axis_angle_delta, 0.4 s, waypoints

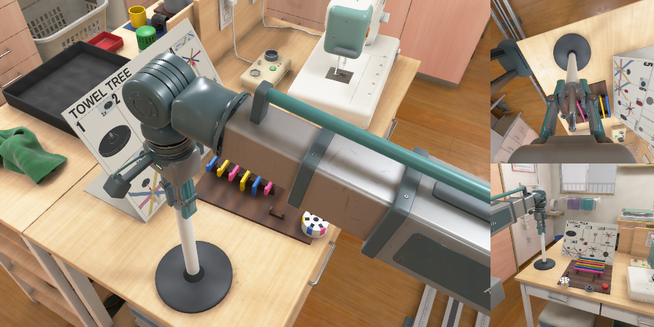R 657 23 254, 0 0 -100, 97 -22 0, 25. Camera 360 331 808, 33 -58 -74, -87 -50 0

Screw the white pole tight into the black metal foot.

position: 0.0 0.0 -0.2; rotation: 0.00 0.00 -1.00 48.4; gripper: 0.0
